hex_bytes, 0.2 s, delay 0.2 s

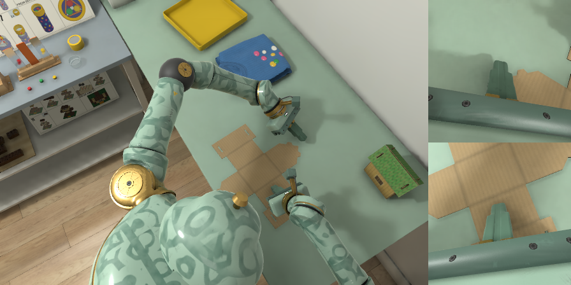R 135 1028 337, -25 79 56, 91 -1 42, 0. L 233 1024 513, 67 60 -44, -56 1 -83, 0. Base. Camera 1058, -5 90 44, 100 5 0

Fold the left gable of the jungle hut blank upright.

7DA7FB83A800800800FFB7F07E08018137FF7F1FFB800800800
